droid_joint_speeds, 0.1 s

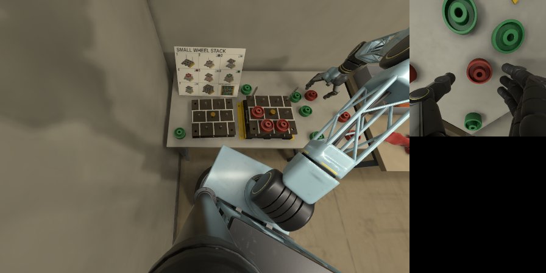R joints 16 57 5 72 -5 51 -78, 868 -180 83, 0 1 -100, 37 93 1, 100, tips 0 -63 176, 30 60 178, 0 61 178, -30 60 178. Torso joints 564. Base. Camera -11 227 867, 29 15 -95, 45 -89 0

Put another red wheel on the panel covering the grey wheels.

[0.00, 0.01, 0.00, 0.00, 0.00, -0.01, 0.00, 0.34, 0.000, 0.000, 0.000, 0.000, 0.000, 0.000, 0.000, 0.000, 0.000, 0.000, 0.000, 0.000, -0.001, 0.000, 0.000, 0.00]
